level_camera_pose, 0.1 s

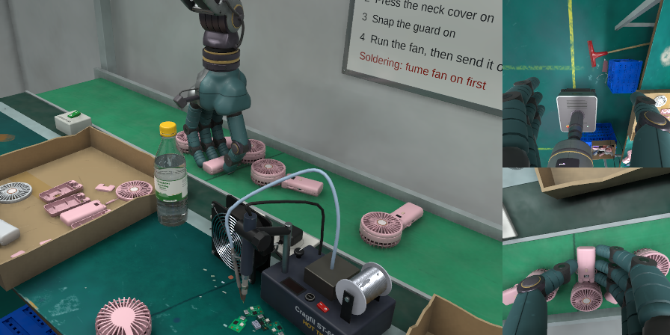R -57 578 1106, 0 100 0, -63 0 77, 37, tips 0 -33 231, 37 32 234, 0 32 234, -37 32 234. L -961 304 736, 0 100 0, 67 0 75, 202, tips 0 120 232, 37 -117 234, 0 -117 234, -37 -117 234. Camera 607, 1 48 88, 100 -3 0
R486645526500600500437500577037t500500500i500500500m500500500r500500500 L260576434500600500567500575202t500500500i500500500m500500500r500500500

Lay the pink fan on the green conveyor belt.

R486645526500600500437500577022t500514496i500492498m500492498r500493497
